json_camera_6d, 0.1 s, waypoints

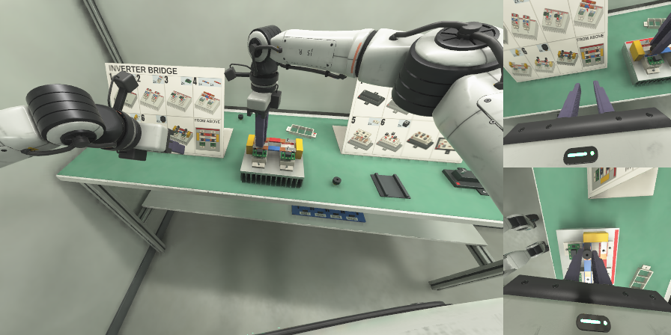R 30 -88 575, 0 68 73, 31 -70 65, 22. L -213 -52 490, 9 6 99, 99 10 -9, 32. Base. Camera 473, 0 -68 -73
{"right": {"position": [0.030, -0.088, 0.575], "rotation": [-0.950, -0.229, 0.214, 0.313, -0.697, 0.645], "gripper": 0.022}, "left": {"position": [-0.213, -0.052, 0.490], "rotation": [0.109, -0.993, 0.046, 0.990, 0.104, -0.094], "gripper": 0.032}, "base": [0.000, 0.000, 0.000]}

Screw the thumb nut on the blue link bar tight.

{"right": {"position": [0.030, -0.088, 0.575], "rotation": [-0.843, -0.393, 0.367, 0.538, -0.618, 0.573], "gripper": 0.012}, "left": {"position": [-0.213, -0.052, 0.490], "rotation": [0.101, -0.994, 0.044, 0.991, 0.096, -0.094], "gripper": 0.032}, "base": [0.000, 0.000, 0.000]}
